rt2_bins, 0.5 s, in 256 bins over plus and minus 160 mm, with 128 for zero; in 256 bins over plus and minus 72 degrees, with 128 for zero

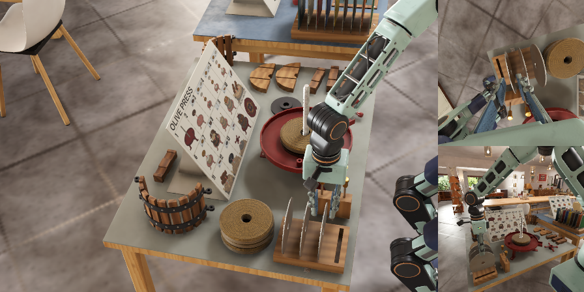R 391 366 171, 0 0 -100, 100 -1 0, 30. Base. Camera 307 1280 1274, 25 -68 -69, -96 -26 -9

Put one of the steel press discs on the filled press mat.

0 128 128 107 128 128 128 200 128 128 128
